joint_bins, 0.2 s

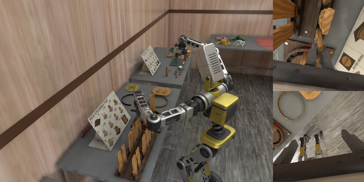R joints 135 23 -123 52 -50 106 -158, 516 -232 402, 0 0 -100, 0 -100 0, 110. L joints 90 82 -84 108 -88 97 -34, 377 409 154, 0 1 -100, 86 51 0, 10. Torso joints 387. Base. Camera -597 1200 1117, 68 -54 -50, -64 -77 -4

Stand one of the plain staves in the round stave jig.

128 128 128 127 128 128 128 255 136 120 137 122 133 144 139 0 128 128 128 128
